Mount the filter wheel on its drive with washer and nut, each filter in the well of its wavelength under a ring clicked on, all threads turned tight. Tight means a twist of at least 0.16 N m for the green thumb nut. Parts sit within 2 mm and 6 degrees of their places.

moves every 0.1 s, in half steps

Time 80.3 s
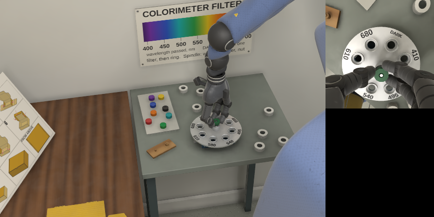C540 R529787573499600500565501576014t500481676i515513676m485522678e620641592

Ri500499500m500483494
R499498499
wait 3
R500498497
R500498494t500506498m500492498
R502498493500498497500t500499500i500501500m500500501
R502498493500500497500t500498500i500502500m500501500
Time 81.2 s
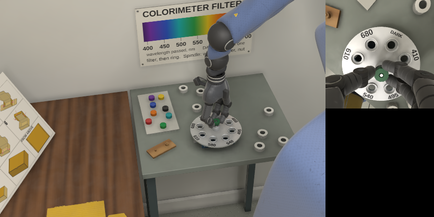C540 R529787573500600500565500576015t500480676i515513677m485522679e620641592

R502496493t500497500i500503500m500502500
R503480494t500496500i500504500m500503499
R500464497500502500500t500497500i500504500m500503499
R483460514500510500500i500503500m500501500
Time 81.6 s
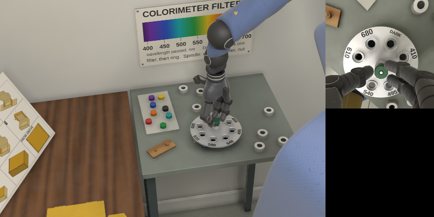C540 R529784573500600500565500576023t500476676i515518677m485525678e621639591

R459470533500520500500i500504500m500499500
R435494559500532500500t500499500i500505501e456518503
R416514577500540500500e438534507
R407524585500544500500i500503501m500499500
